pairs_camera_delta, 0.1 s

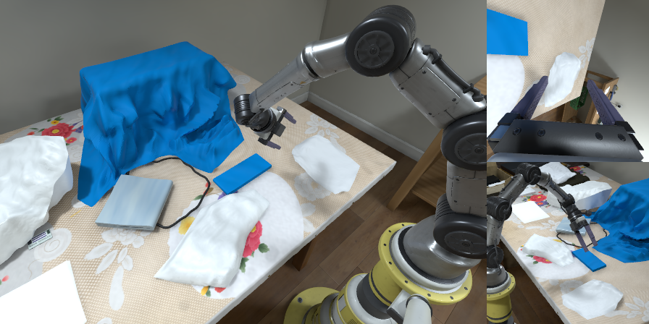R 128 -87 774, 50 13 85, 49 -86 -16, 80. Camera 658, 0 -70 -71

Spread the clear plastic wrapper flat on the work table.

position x=-2 y=-10 z=-13 rotation rx=-2.5 ry=-2.5 rz=+1.0
